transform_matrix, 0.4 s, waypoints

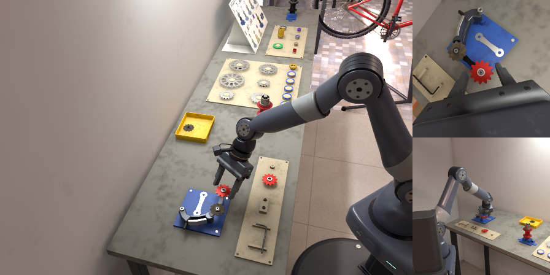R 475 -344 62, 48 8 -87, 16 -99 0, 64. Base. Camera 838 255 929, -34 -66 -67, -87 49 -4
matrix: 0.863 0.158 0.479 0.475 0.136 -0.987 0.081 -0.344 0.486 -0.005 -0.874 0.062; gripper: 0.064
base: 0.000 0.000 0.000

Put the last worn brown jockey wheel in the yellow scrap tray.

matrix: 0.863 0.158 0.480 0.501 0.136 -0.987 0.081 -0.317 0.486 -0.005 -0.874 0.091; gripper: 0.070
